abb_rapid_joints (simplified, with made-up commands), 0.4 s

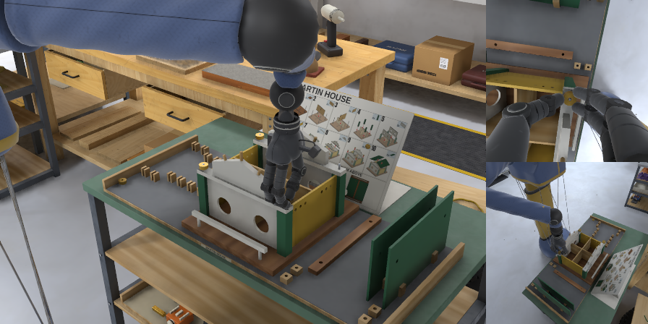R joints 92 64 -115 108 -68 -6 -57, 642 -475 197, -1 0 -100, -99 -16 1, 14, tips 0 -16 175, 15 20 177, -15 20 178. Torso joints 886. Base. Camera -241 -1312 968, 58 65 -49, 73 -68 -3
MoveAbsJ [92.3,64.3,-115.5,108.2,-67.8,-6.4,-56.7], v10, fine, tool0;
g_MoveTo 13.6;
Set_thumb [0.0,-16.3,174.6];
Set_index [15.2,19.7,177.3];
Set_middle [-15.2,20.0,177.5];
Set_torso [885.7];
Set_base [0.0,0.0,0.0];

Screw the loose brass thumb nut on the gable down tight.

MoveAbsJ [91.0,64.8,-113.4,108.1,-68.9,-6.7,-24.7], v30, fine, tool0;
g_MoveTo 15.5;
Set_thumb [0.0,-18.5,174.9];
Set_index [15.2,21.4,177.4];
Set_middle [-15.2,22.1,177.6];
Set_torso [883.5];
